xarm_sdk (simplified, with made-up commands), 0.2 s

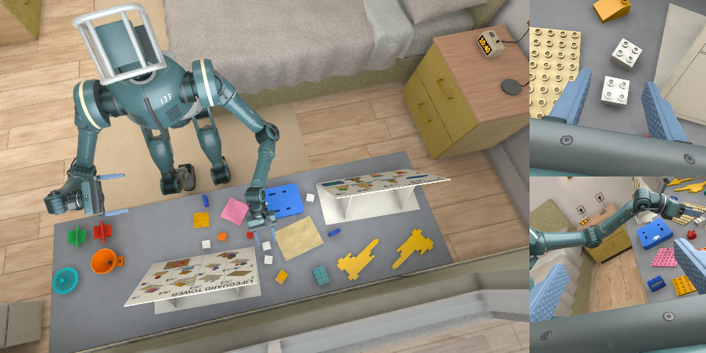R 415 -139 301, 1 99 -11, 95 -4 -30, 110. L 644 311 63, 73 3 -68, 5 -100 0, 54. Base. Camera 827 287 1256, -36 6 -93, 21 98 -2
right.set_servo_cartesian([414.7, -139.4, 301.3, -110.6, -71.5, 19.0])
right.set_gripper_position(850)
left.set_servo_cartesian([644.3, 311.4, 63.5, 179.9, -47.0, 2.7])
left.set_gripper_position(414)
base.move(0.0, 0.0, 0.0)

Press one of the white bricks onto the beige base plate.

left.set_servo_cartesian([651.4, 310.0, 49.5, 179.9, -47.0, 2.7])
base.move(-0.1, 0.3, 0.0)
